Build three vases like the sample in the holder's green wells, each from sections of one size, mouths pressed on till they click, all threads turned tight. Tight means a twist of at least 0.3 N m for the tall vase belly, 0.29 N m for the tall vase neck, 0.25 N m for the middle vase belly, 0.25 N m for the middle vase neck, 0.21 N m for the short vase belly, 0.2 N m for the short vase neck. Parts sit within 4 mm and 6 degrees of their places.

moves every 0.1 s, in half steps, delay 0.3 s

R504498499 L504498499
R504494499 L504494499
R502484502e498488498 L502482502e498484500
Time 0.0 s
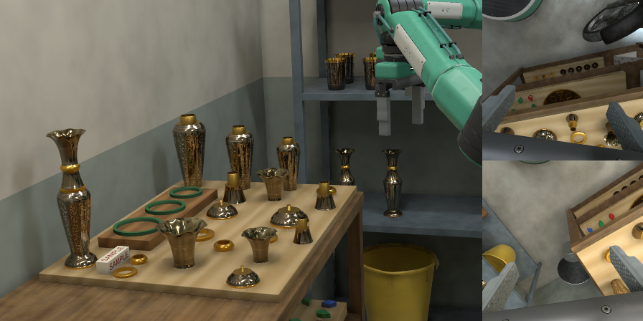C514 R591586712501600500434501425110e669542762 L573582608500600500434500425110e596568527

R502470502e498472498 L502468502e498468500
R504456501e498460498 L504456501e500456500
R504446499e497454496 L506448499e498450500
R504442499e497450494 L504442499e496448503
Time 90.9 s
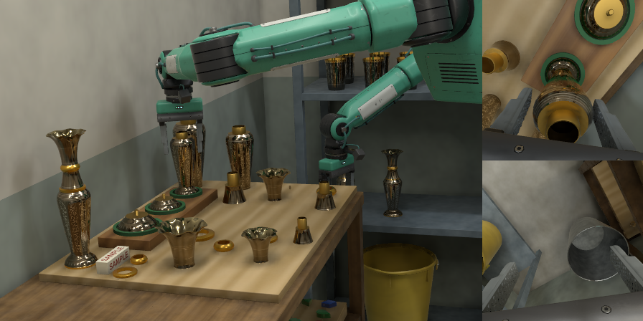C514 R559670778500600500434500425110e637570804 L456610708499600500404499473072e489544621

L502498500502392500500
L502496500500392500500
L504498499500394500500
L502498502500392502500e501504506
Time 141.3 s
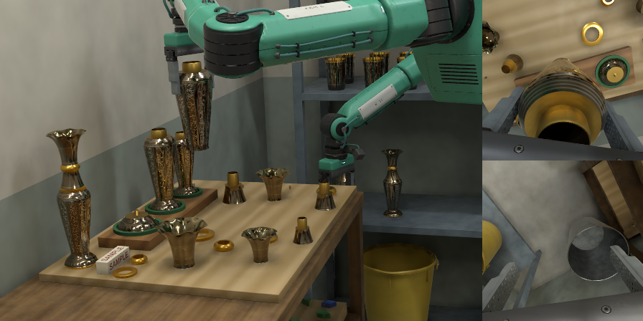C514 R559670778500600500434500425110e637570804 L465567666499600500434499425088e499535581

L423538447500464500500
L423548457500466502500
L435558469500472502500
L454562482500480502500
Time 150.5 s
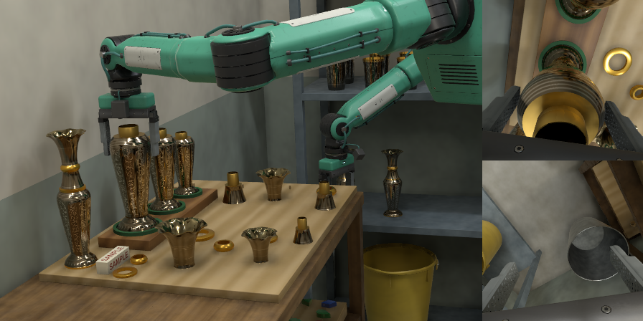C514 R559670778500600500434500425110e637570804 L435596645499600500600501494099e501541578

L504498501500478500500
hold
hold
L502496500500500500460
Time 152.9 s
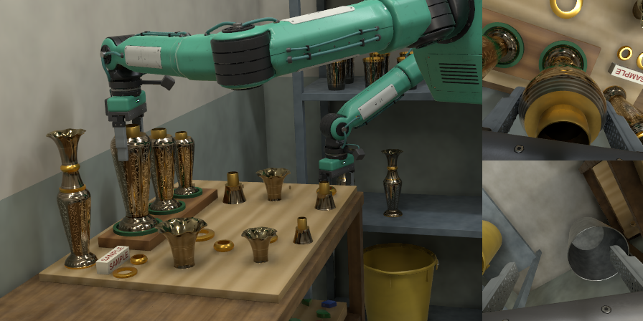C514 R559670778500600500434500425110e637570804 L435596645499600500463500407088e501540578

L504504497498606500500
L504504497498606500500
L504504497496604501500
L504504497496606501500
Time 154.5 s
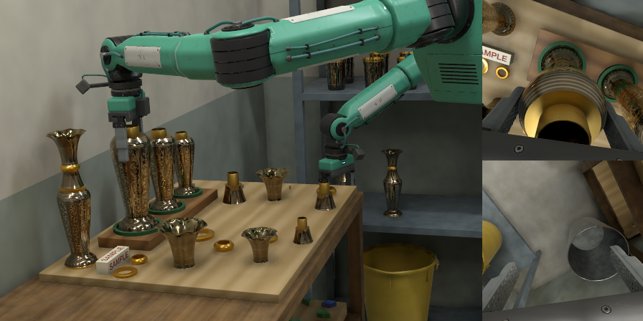C514 R559670778500600500434500425110e637570804 L435596645499600500536500593088e501539578

hold
L504498497498500500511
hold
hold
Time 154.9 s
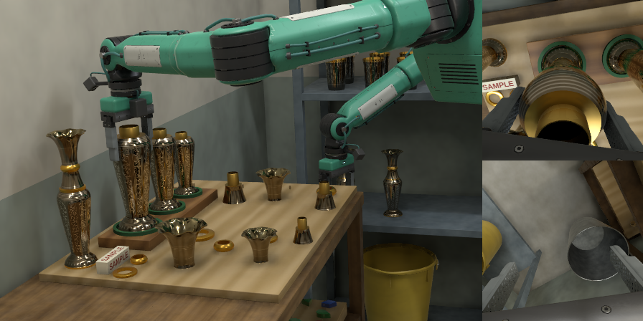C514 R559670778500600500434500425110e637570804 L435596645499600500560500580088e501538578

hold
L502496502500492502500
L502496502500456502500
L504496499500418500500
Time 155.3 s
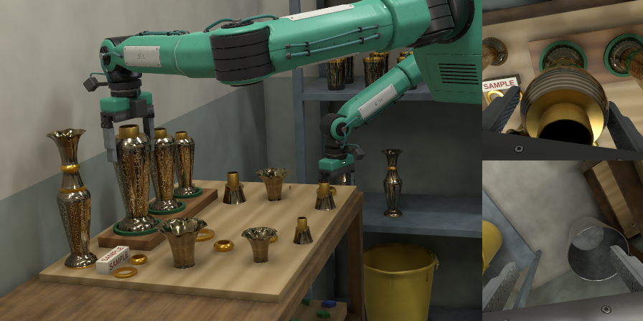C514 R559670778500600500434500425110e637570804 L435596645499600500560501580099e501538578

L504496501500400500500
L502498502500396500500
L502498500500394500500
L504498499500394502500
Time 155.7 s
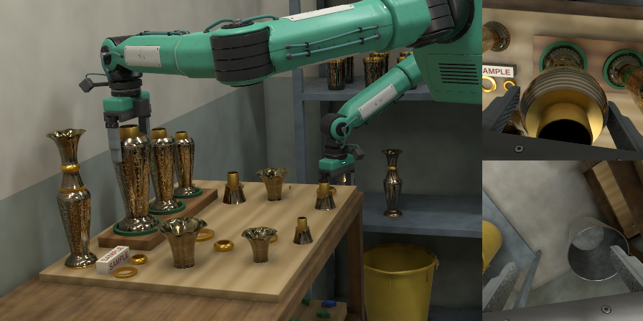C514 R559670778500600500434500425110e637570804 L435596645499600500524501597099e501538578

L504496499502394502500
L504496499502394500500e497496505
L502498500500394500500
L502498502500396500500
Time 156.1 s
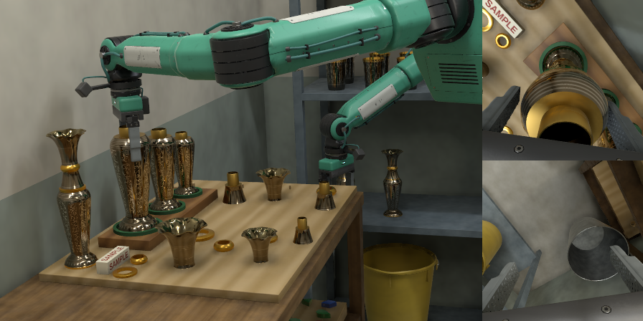C514 R559670778500600500434500425110e637570804 L435596645499600499449500586099e501539578

L504498501500394500500
L504496499500394500500
L504496499502394500500
L504498499502396502500
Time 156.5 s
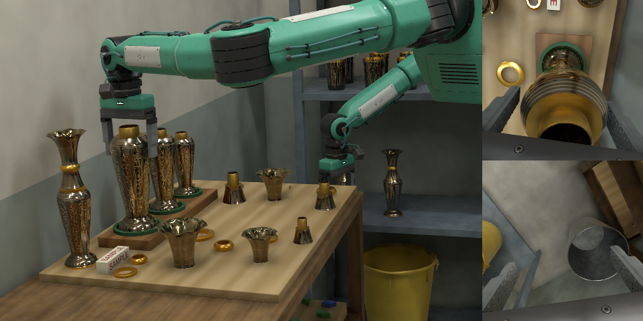C514 R559670778500600500434500425110e637570804 L435596645499600500403499525099e501539578

L502498500500396500500
L502498502500394500500e497500507
L502496502500394500500
L504496501502396500500
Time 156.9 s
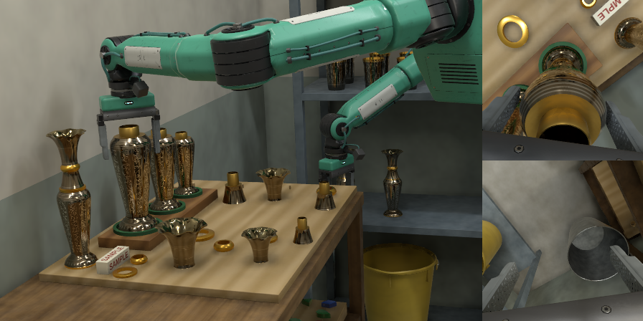C514 R559670778500600500434500425110e637570804 L435596645499600500409499458099e501540578

L504498499502396500500
L504498499500394502500
L504496499500396502500e497498505
L504498501500396500500
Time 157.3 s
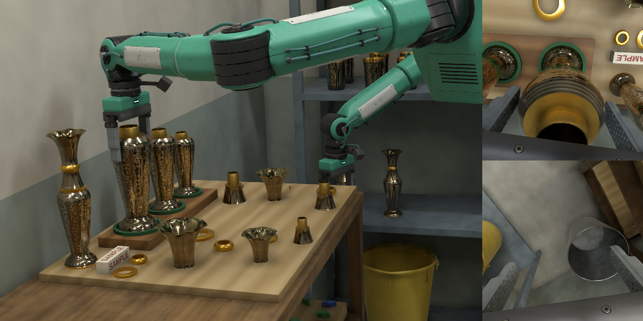C514 R559670778500600500434500425110e637570804 L435596645499600500475500403099e501540578

L502496500502394500500
L502498500502394500500
L502496500500396502500
L504498501500396500500
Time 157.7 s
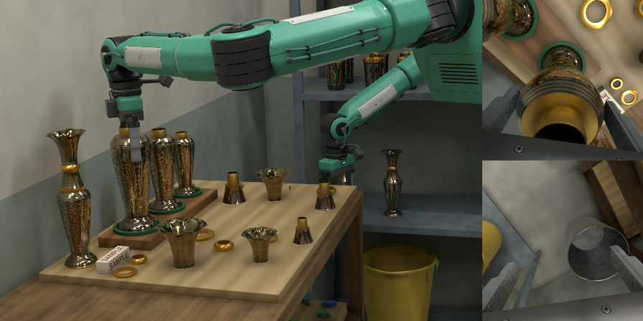C514 R559670778500600500434500425110e637570804 L435596645499600499550500413099e501540578

L504496501502394500500e497498505
L502496500502396502500
L502496500500396502500
L504498499500402500500
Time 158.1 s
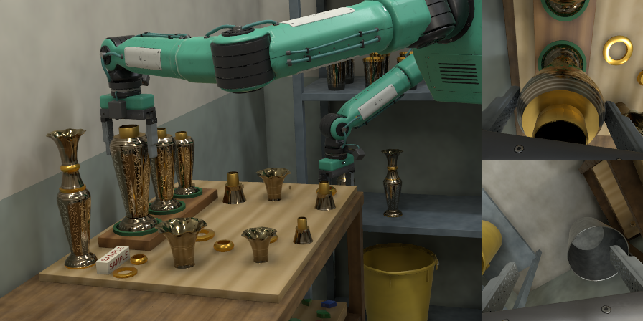C514 R559670778500600500434500425110e637570804 L435596645500600500597500475099e501541578

L504498501500438500500
hold
hold
hold
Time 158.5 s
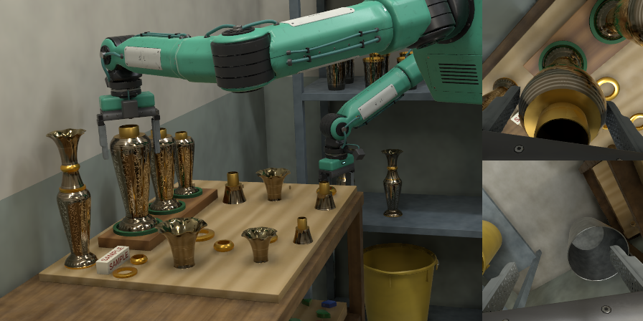C514 R559670778500600500434500425110e637570804 L435596645499600500590501545099e501541578

L502496500500500500460
L502496500500500500460
L504498499500500500460
L504498499500500500490
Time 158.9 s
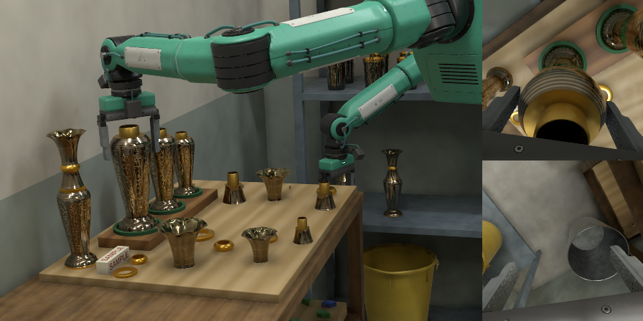C514 R559670778500600500434500425110e637570804 L435596645499600500588501548091e501541578

L504498499500524500490
L504500501500566500490
L504502501500594500500
L504502501500604500500e497494505
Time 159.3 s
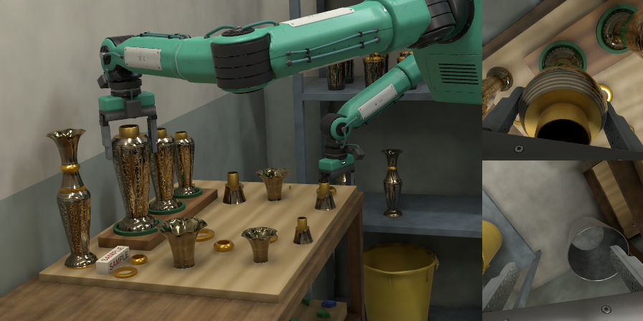C514 R559670778500600500434500425110e637570804 L435596645499600500591501542088e501541578

L504504499500606500500
L504504499498606500500
L504504499498606500500
L504504499498606498500
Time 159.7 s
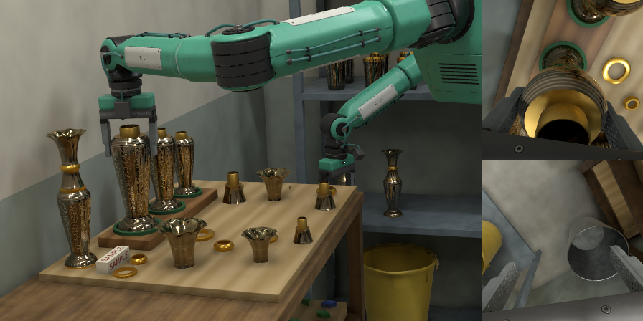C514 R559670778500600500434500425110e637570804 L435596645499600500596501471088e501540578

L504504499498606498500
L506504499498606500500
L506504499498606500500
L506504499498604500500e497496505
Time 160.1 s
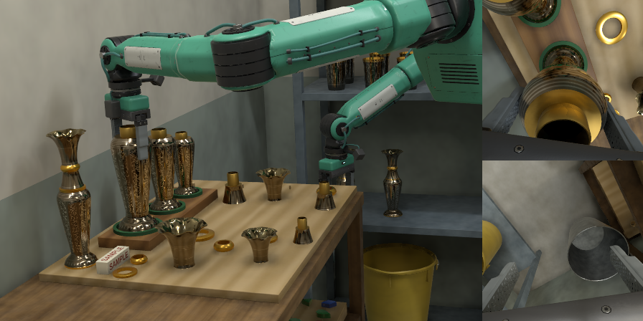C514 R559670778500600500434500425110e637570804 L435596645499600500548501412088e501540578

L506504497496606499500
L506504497496606499500
L504504497496606501500
L504504497498606500500
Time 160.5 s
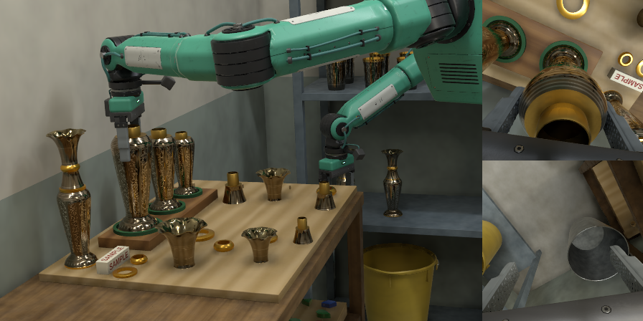C514 R559670778500600500434500425110e637570804 L435596645499600501472500404088e501540578

L503504495498604500500
L504504497496606501500
L504504497496606503500e497496505
L504504497498606502500
